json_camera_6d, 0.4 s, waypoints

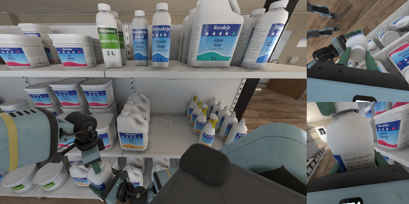R -247 348 472, -93 -17 34, 38 -42 83, 74. L -231 257 417, 0 90 44, -56 -37 74, 43. Camera 628, 0 -89 -46
{"right": {"position": [-0.247, 0.348, 0.472], "rotation": [0.003, -0.893, -0.450, 0.379, -0.416, 0.827], "gripper": 0.074}, "left": {"position": [-0.231, 0.257, 0.417], "rotation": [-0.831, 0.246, -0.499, -0.557, -0.370, 0.744], "gripper": 0.043}}

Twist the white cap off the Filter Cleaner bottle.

{"right": {"position": [-0.247, 0.348, 0.470], "rotation": [-0.001, -0.892, -0.451, 0.378, -0.418, 0.826], "gripper": 0.063}, "left": {"position": [-0.230, 0.256, 0.417], "rotation": [-0.073, 0.453, -0.888, -0.997, -0.038, 0.063], "gripper": 0.031}}
